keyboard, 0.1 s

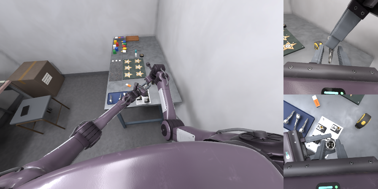R 54 588 543, -25 91 33, 76 -2 65, 26. L 49 621 541, 63 18 75, 77 -3 -64, 36. Camera 1593, 0 82 58, 100 0 0

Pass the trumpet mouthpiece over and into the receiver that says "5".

R> x25
